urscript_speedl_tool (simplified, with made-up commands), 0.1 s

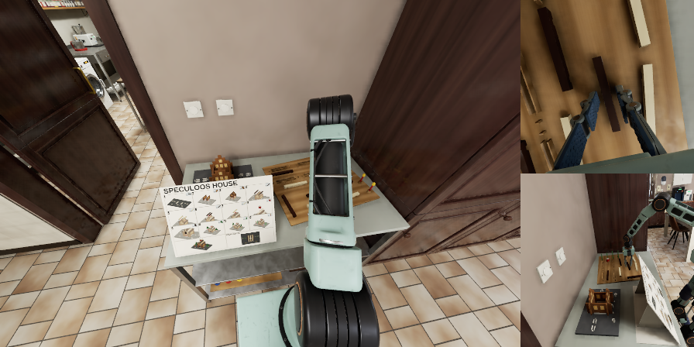R 308 707 594, 17 98 6, 33 0 -94, 33. Base. Camera 743, 0 70 72, 100 0 0

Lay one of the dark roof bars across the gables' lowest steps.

speedl(in_tool([0.000, -0.002, 0.006, 0.00, 0.00, 0.00]), a=5)
rq_move(239)
set_base([0.000, 0.000, 0.00])
